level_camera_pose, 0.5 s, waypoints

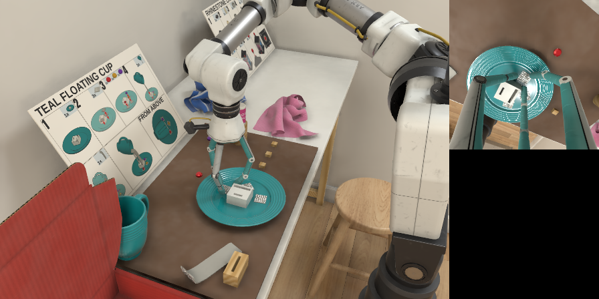R 3 655 798, 0 100 0, 39 0 92, 31, tips 0 -22 200, 19 11 200, -19 11 199. Base. Camera 689, 0 57 82, 100 0 0
R501664449500600500539500592031t500500500i500500500m500500500 B500500500

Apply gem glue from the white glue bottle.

R502652458498599510521491597047t500491500i508505500m492505500
